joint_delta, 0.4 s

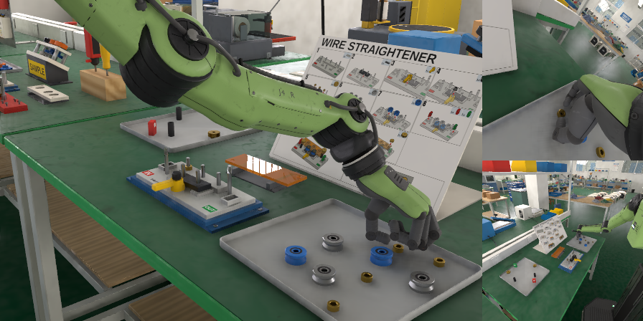R joints 16 38 47 -57 76, 422 -614 8, -1 0 -100, 8 -100 0, 14, tips 17 26 107, 17 67 108, 7 44 74, -10 40 66. Torso joints 821. Base. Camera -321 -765 423, 81 47 -35, 51 -86 1

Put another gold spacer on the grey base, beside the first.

R502496483524492501t500500500i500500500m500500500r500500500 B500500500
